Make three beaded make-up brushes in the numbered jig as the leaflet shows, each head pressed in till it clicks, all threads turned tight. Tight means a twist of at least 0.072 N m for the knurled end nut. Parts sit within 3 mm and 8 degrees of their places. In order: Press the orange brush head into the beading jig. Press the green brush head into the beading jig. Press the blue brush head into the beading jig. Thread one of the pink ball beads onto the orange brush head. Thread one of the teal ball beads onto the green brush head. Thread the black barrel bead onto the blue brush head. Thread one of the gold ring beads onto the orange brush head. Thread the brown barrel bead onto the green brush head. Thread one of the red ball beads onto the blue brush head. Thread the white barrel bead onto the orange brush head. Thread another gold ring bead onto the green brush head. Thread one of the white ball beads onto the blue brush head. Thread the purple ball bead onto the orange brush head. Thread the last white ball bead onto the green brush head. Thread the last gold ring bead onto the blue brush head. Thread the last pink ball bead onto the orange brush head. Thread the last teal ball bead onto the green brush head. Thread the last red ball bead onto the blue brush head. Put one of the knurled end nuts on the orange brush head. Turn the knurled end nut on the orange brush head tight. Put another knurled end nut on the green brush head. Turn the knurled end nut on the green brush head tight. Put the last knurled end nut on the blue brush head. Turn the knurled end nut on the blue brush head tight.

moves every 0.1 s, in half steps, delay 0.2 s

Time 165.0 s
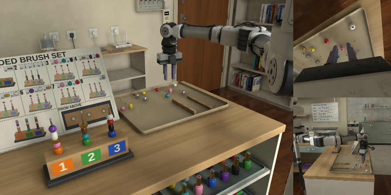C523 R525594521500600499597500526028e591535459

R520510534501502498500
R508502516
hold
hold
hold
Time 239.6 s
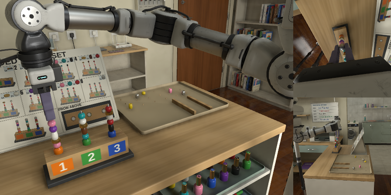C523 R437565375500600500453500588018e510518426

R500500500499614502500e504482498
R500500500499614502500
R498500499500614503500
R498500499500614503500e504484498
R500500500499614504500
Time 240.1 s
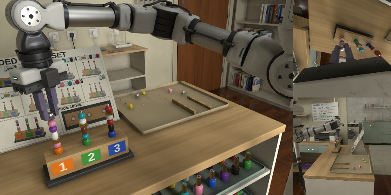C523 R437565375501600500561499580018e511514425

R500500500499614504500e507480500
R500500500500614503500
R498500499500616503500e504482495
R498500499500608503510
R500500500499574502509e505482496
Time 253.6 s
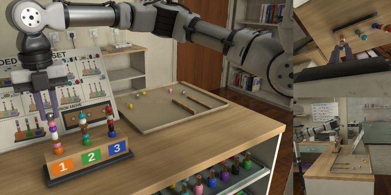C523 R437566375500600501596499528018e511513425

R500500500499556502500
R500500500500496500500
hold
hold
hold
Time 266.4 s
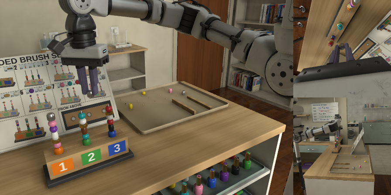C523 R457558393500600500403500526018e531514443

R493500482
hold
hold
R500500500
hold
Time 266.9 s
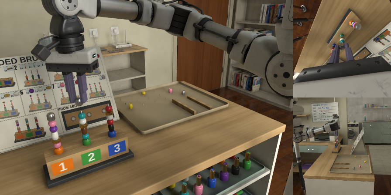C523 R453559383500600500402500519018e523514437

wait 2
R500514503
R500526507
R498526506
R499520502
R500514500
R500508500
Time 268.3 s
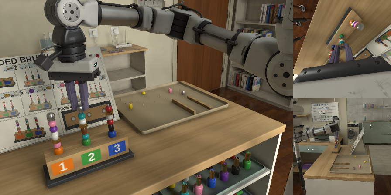C523 R453564384500600500402500519018e524517439

R500504500500608503500
R500504500499610502504e505478496
R499504502499610502500
R499504502500610503500e505478496
R500504500500610503500e506474495
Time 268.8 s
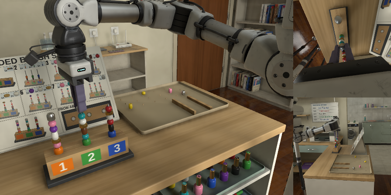C523 R453564384500600500444500583018e525512438

R500504500500610503500
R498504499499610502500e501494498
R500504500499610502500e499506502
R500504500500610503500
R500504500500608503500e500500500
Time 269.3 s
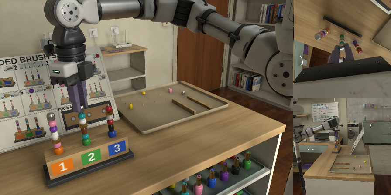C523 R453564384500600500547500588018e526507437

R500504500500608503500e499506502
R499504502499610502500
R500504500499610502500
R500504500500610503500e506472492
R500504500500604503510
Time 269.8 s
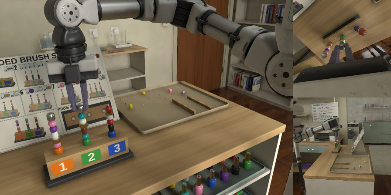C523 R453564384500600500599500511018e526507437

R500504500500572503509
R500504500500528500500
R500502500500466500500e497506500
R497502500500416497500
R500500500500392497500e494526508
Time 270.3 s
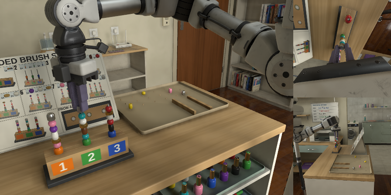C523 R453564384500600500583500444018e527503436

R500500500500386497500
R500500500500386497500e495524506
R500500500500386497500
R498500499500386497500e494526505
R500500500500384497500
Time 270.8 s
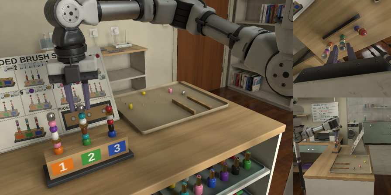C523 R453565384500600500595500530027e526509437

R500500500501386498500e495522504
R500500500501386498500e498518503
R500500500500386497500
R500500500500386497500e496518502
R500502500500386497500
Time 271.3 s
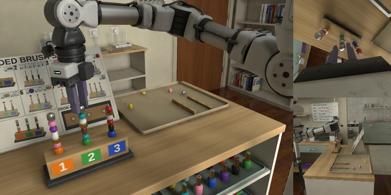C523 R453565384500600500523500597027e524515438

R500500500500386497500e497512500
R500500500500386497500
R500500500501386498500e497512500
R500500500501384498500e503488500
R500500500500384497500e503486500
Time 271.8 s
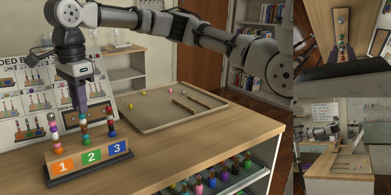C523 R453565384500600500428500569027e523520439

R500500500500386497500
R500502500500386497500e497512500
R500500500500386497500
R500498500501386498500e503488500
R500500500500386497500e506480499
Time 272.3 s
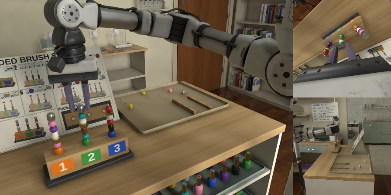C523 R453565384500600500404500473027e523521439

R500500500500386497500
R500500500500386497500e499514502
R499500502498386499500
R500500500500386497500e499512502
R500500500500392497484
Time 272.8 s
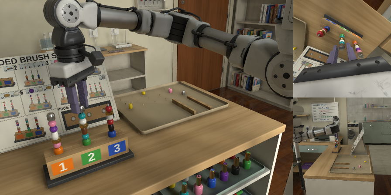C523 R453565384500600500474500403027e523520438

R500500500500426500500
R500502500500462500500
R500500500
hold
hold
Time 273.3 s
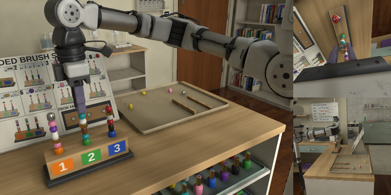C523 R453565384500600500548500412024e522524439

hold
hold
R500500500499546502500e502492501
R500500500500592503500
R500500500500612503500e504484501
R500500500500614503500e504480498
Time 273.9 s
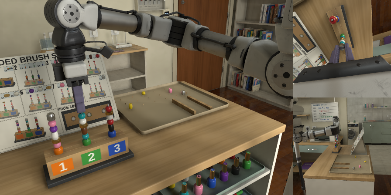C523 R453565384500600500539500408018e522523439

R500500500499614502500
R500500500499614502500e504480498
R500500500500614503500
R500500500500614503504
R500500500500614503500e504480498
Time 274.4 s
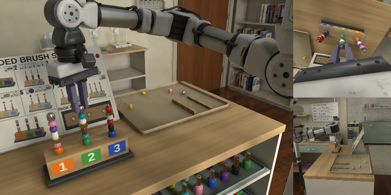C523 R453565384500600500433500426018e523519439

R500500500500614503500
R498500499500614503500e505476496
R498500499499614502500
R498500499500614503500e508474496
R500500500500614503500
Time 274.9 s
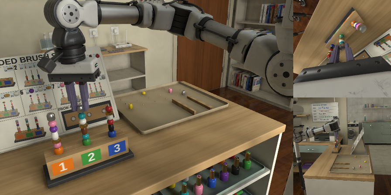C523 R453565384500600500400500509018e524514438

R500500500500614503500e508472496
R500500500500614503500
R498500499500614503500e504490498
R498500499500614503500e502502501
R500500500500614503500
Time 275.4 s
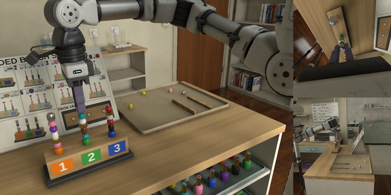C523 R453565384500600500467500594018e526507437

R500500500500614503500e502500501
R500500500500614503500e500506503
R500500500500614503500
R500500500500614503500e502498501
R500500500500614503500e502502501
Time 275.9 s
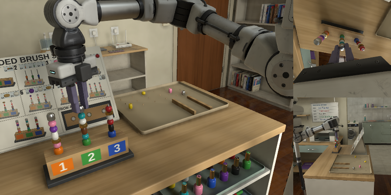C523 R453565384500600500564500577018e526508437

R498500499499614504500
R498500499499614504500
R499500502500614503500e502496501
R499500502500608503510
R500500500500576503509
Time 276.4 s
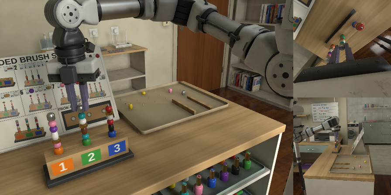C523 R453565384500600500599500484018e526506436

R500500500502530501500
R500500500500466500500
R500500500500414497500
R500500500500390497500e494532508
R500500500500386497500
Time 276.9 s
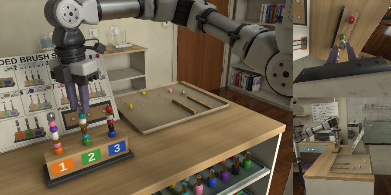C523 R453565384500600500592500460027e526506437

R500500500500386497500e495522504
R500500500500386497500
R500500500501386498500e495522504
R500500500500386497500e496518502
R500500500500384497500
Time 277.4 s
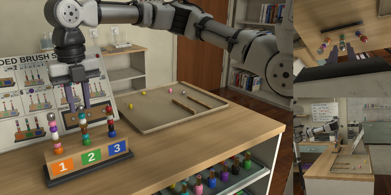C523 R453565384500600500581500559027e525513438

R500500500500384497500e496518502
R500502500500386497500
R500500500501386498500e494518501
R500500500500386497500
R500500500500386497500e497512500
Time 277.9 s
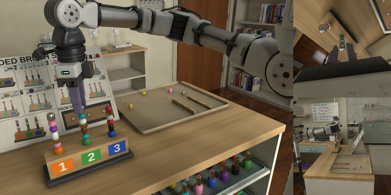C523 R453565384500600500501500600027e523519439

R500500500500386497500e503488500
R500500500501386498500e506480499
R500500500501386498500
R500500500500386497500e497512500
R500500500500386497500
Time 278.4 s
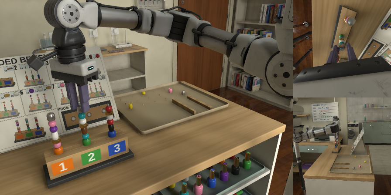C523 R453565384500600500409500542027e523519439

R500500500500386497500e503486500
R500500500500384497500e506480499
R499498502501386498500
R500500500500386497500e497514500
R500500500500386497500
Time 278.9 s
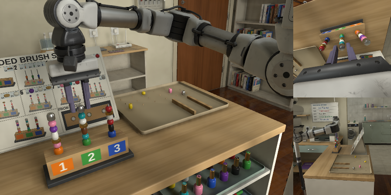C523 R453565384500600500412500452027e523519439

R500500500500386497500e504488501
R500502500498386499500e504484501
R500500500500386497500e502496501
R500500500500392497484
R500500500500426500500
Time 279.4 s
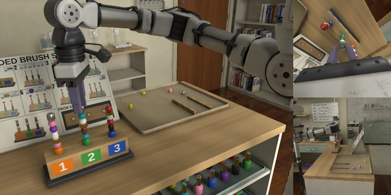C523 R453565384500600500506500400027e523519439

R500500500500462500500
Re500498500
hold
hold
hold
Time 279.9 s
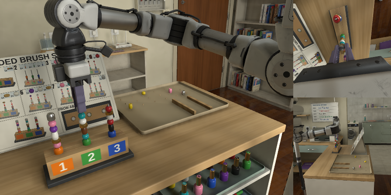C523 R453565384500600500551500414018e523522439

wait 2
R500500500500546500500e503492500
R500500500499592502500
R500500500500612503500e506482499
R500500500500614503500
R500500500500614503500e506478499
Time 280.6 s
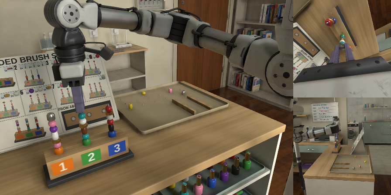C523 R453565384500600500511500401018e523520439

R500500500500614503500
R500500500500614503500e507476498
R500500500500616503500
R500500500500616503500e505478496
R498500499500614503500
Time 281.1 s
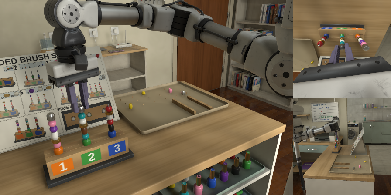C523 R453565384500600500420500440018e524515438

R498500499500614503500e508472496
R498500499499614504500
R500500500499614504500e508474496
R500500500500614503500e504488498
R499500502500614503500e500500500
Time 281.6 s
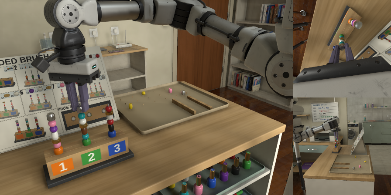C523 R453565384500600500408500539018e526509437

R497500500500614503500
R500500500500616503500e500500500
R500500500500616503500e499506502
R500500500500614503500
R500500500500614503500e502500501
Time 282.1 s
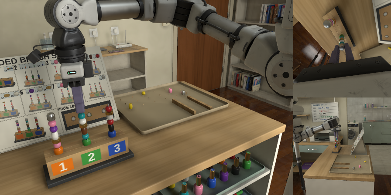C523 R453565384500600500477500597018e526507437

R500500500500614503500
R498500499499614504500
R498500499499614504500e500504503
R500500500499614504500
R500500500499614502500
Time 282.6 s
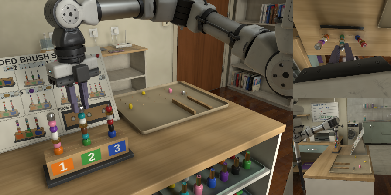C523 R453565384500600500579500562018e526506436

R500500500500614503500
R498500499500614503500
R500500500500608503510
R500500500500576503509e506480495
R500500500500530503500
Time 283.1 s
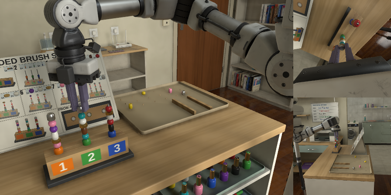C523 R453565384500600500593500465018e527504436

R500500500500466500500
R500500500500414497500e495522506
R499500502500390497500
R498500499500386497500e494526508
R500500500500386497500
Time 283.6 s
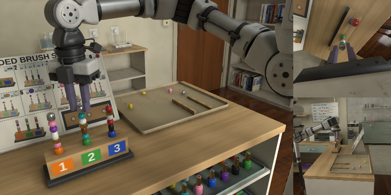C523 R453565384500600500598500480027e527504436

R500500500500386497500e495524506
R500502500500386497500
R500500500501386498500e495522504
R500500500500386497500
R500500500500384497500e498518503
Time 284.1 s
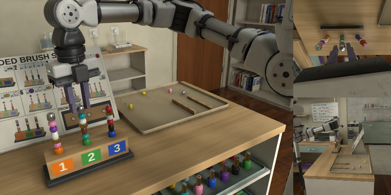C523 R453565384500600500575500567027e525512438

R500502500500384497500
R500500500501386498500
R500500500500386497500e496518502
R500500500500386497500
R500500500500386497500e497512500
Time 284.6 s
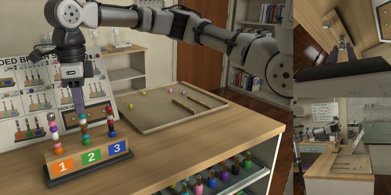C523 R453565384500600500480500598027e524518438

R500500500500386497500
R500500500501386498500e497508500
R500500500501386498500e503486500
R500500500500386497500e503486500
R500500500500386497500
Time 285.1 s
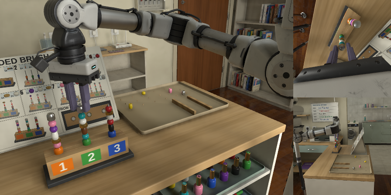C523 R453565384500600500403500523027e523521439

R500500500500386497500e497514500
R500502500500386497500e500502500
R500500500500386497500e504486501
R500498500500384497500e504488501
R500500500500384497500
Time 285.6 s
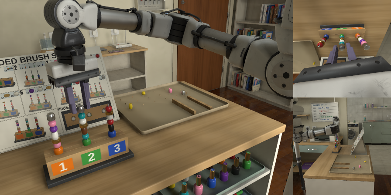C523 R453565384500600500431500428027e523521439

R500500500498386499500e499514502
R500500500498386499500
R500500500501392498484e497512500
R500500500501426498500
R500500500500464500500
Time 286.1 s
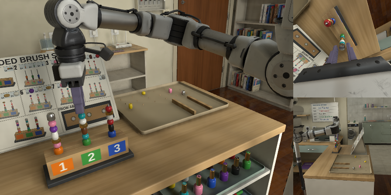C523 R453565384500600500527500404027e523522439

R500500500500488500500
hold
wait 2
R500500500500500500504
hold
hold
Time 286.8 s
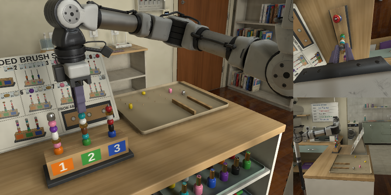C523 R453565384500600500550500414018e522523439

R500500500499546502500
R500500500499592502500e504486501
R500500500500614503500
R500500500500614503500e504478498
R500500500500614503500
R500500500499614502500e503486500
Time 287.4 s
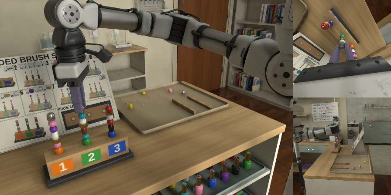C523 R453565384500600500490500401018e523521439

R500500500499614502500e504480498
R500500500500614503500
R500500500500616503500e504482498
R500500500500616503500
R498500499500614503500e505476496
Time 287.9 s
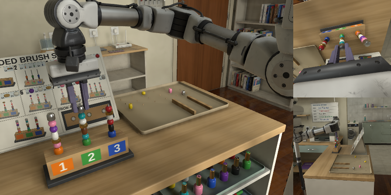C523 R453565384500600500409500458018e524517438

R498500499500614503500
R498500499500614503500e508474496
R499500502500614503500
R499500502500614503500e508474496
R500500500500614503500
